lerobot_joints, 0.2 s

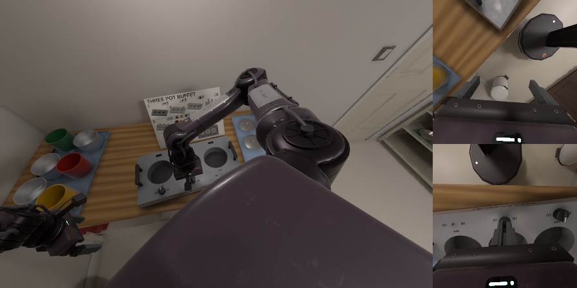R joints 73 48 -102 117 -72 -22 10, 349 -168 125, 0 1 -100, 55 84 0, 7. L joints 110 42 -127 112 -62 5 -113, 435 193 214, 0 -1 -100, -100 -1 0, 110. Torso joints 922. Base. Head -49 55. Camera 103 -55 762, 37 -43 -82, -76 -65 0
{"right_j1.pos": 72.5, "right_j2.pos": 48.0, "right_j3.pos": -102.3, "right_j4.pos": 116.7, "right_j5.pos": -71.7, "right_j6.pos": -21.8, "right_j7.pos": 9.6, "right_grip.pos": 6, "left_j1.pos": 109.6, "left_j2.pos": 41.6, "left_j3.pos": -127.5, "left_j4.pos": 111.8, "left_j5.pos": -62.0, "left_j6.pos": 4.9, "left_j7.pos": -112.9, "left_grip.pos": 100, "t1.pos": 921.7, "forward.pos": 0.0, "left.pos": 0.0, "turn_left.pos": 0.0, "pan.pos": -49.4, "tilt.pos": 55.1}

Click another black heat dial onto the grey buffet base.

{"right_j1.pos": 71.5, "right_j2.pos": 47.7, "right_j3.pos": -102.7, "right_j4.pos": 115.6, "right_j5.pos": -70.5, "right_j6.pos": -22.5, "right_j7.pos": 8.6, "right_grip.pos": 0, "left_j1.pos": 109.6, "left_j2.pos": 41.6, "left_j3.pos": -127.5, "left_j4.pos": 111.7, "left_j5.pos": -62.0, "left_j6.pos": 4.9, "left_j7.pos": -112.9, "left_grip.pos": 100, "t1.pos": 921.7, "forward.pos": 0.1, "left.pos": 0.0, "turn_left.pos": 0.0, "pan.pos": -49.3, "tilt.pos": 55.1}
